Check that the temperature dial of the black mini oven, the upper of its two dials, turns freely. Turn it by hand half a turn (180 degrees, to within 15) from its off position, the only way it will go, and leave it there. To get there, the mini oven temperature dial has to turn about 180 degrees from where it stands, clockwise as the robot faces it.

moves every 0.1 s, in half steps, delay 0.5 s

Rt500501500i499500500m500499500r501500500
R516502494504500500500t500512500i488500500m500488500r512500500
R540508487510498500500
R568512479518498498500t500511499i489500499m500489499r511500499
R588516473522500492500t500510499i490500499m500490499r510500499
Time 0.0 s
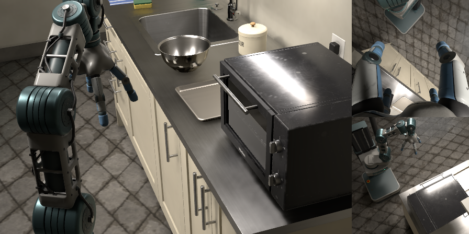C530 R442659554500600500471500596160t500407658i593500658m500593658r407500658e428630493

R598518469524504486500t500511500i489500500m500489500r511500500
R600518467522506482500t500512500i488500500m500488500r512500500
R600518467522506480500t500513500i488500500m500488500r512500500
R598520467522506476500t500512500i488500500m500488500r512500500
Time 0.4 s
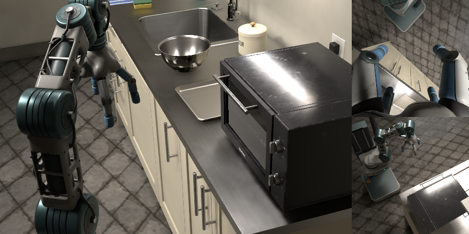C530 R447661553500600505470495595146t500418658i583500658m500583658r417500658e429630490

R600520467520506472500t500512500i488500500m500488500r512500500
R598518467518506470500t500512500i488500500m500488500r512500500e454516477
R598518469515504466500t500512500i488500500m500488500r512500500
R598518467513504464500t500511500i488500500m500488500r512500500
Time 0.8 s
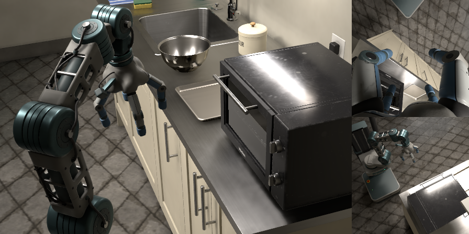C530 R468665547510597521471483594120t500432657i570500658m500570658r430500658e431631477

R594518469509504462500t500505500i490500500m500490500r510500500
R592516469505506460500t500503500i495500500m500495500r505500500
R588516467501508460500t500503499i496500499m500496499r504500499
R584516467497508460500t500510498i487500497m500487497r513500497
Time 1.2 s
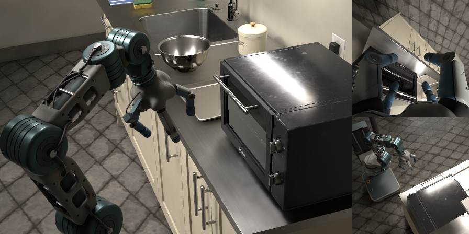C530 R489669541529590533470475592090t500447657i556500658m500556658r444500658e427635468

R580514467493508462500t500503500i494500499m500494499r506500499
R578514467491510462500t500498501i501500501m500501501r499500501
R568512471491510464500
R554510477492508470500
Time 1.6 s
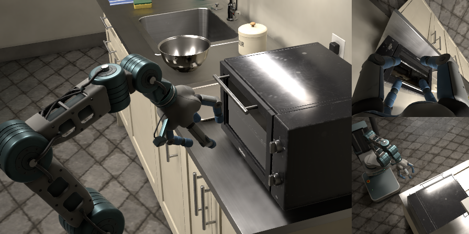C530 R509672534552577538466478592072t500455657i546500658m500546658r454500658e419637467

R540508485494506476500
R526506492496506482500i501500500m500501500r499500500
R514502498498504490500
hold
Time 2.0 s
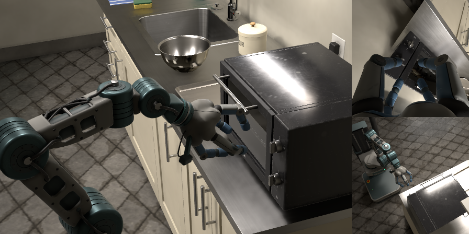C530 R527675527572562531467491594064t500458657i541500657m500541657r459500657e418637470

hold
hold
R508510506506500486500t500505500i495500500m500495500r506500500
R516522510510500472500
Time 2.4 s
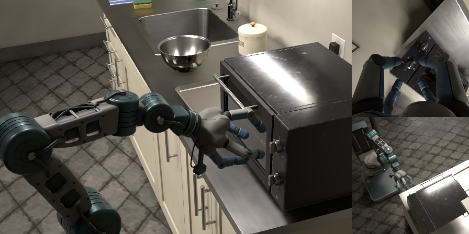C530 R535676524582551525471500596068t500456658i544500658m500544658r456500658e419636472

R522530514510500466500t500505500i495500500m500495500
R528530518509500464500t500505500i495500500m500495500r506500500e533478548
R534528519511500464500t500505500i495500500m500495500r505500500e543474579
R534526517511500464500t500505500i495500500m500495500r505500500e563478587
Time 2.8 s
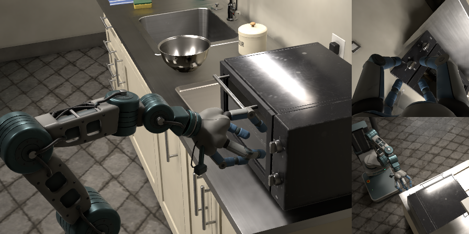C530 R535676524583549525471500596068t500457658i544500658m500544658r456500658e420635472

R530518512510500466500t500505500i495500500m500495500r505500500e573490573
R528512508510500472500t500505500i495500500m500495500r505500500e569500557
R520506506506500480500t500505500i495500500m500495500r505500500
R512502504504500488500t500505500i495500500m500495500r505500500
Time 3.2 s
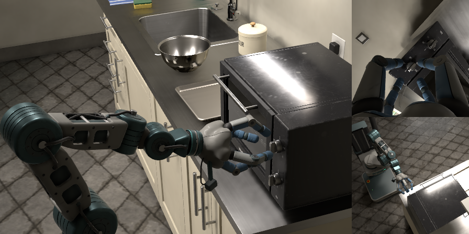C530 R541681528592526528471500596055t500463658i537500658m500538658r463500658e423633477

Rt500505500i495500500m500495500r505500500
Rt500505500i495500500m500495500r505500500
R500500500t500505500i495500500m500495500r505500500
Rt500505500i495500500m500495500r505500500
